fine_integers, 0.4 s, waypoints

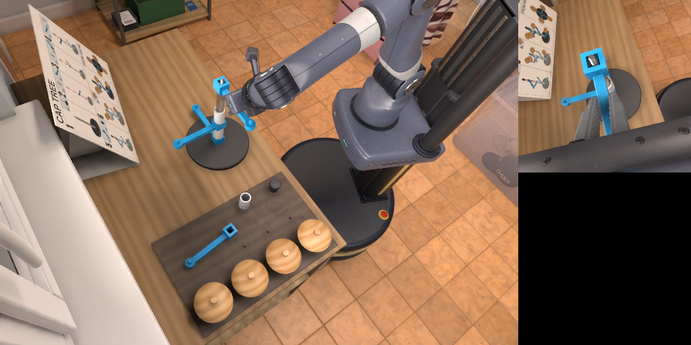R 546 55 273, 22 -54 -81, -92 -39 1, 15. Base. Camera 707 644 1005, -21 -45 -87, -97 20 13
54595,5546,27337,22473,-14886,7175,1479,0,0,0

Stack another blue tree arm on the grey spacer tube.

54595,5546,20837,22506,-14880,7172,614,-1,6,-5
